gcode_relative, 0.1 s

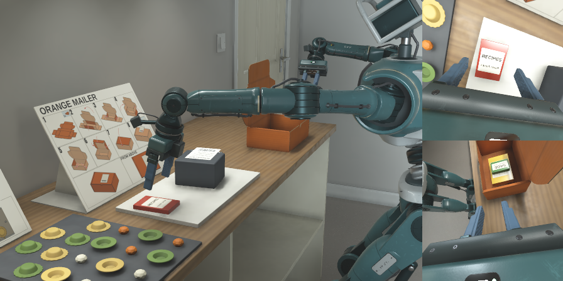R 418 -364 177, 0 71 -71, 100 0 -1, 35. L 534 627 91, 26 2 -97, 8 -100 0, 91. Base. Camera -137 1731 548, 41 -87 -27, -90 -43 0

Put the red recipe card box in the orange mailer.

T2 G91 G1 X0.1 Y0.3 Z-4.8 A0.3 B-0.1 C-0.2 S91.1
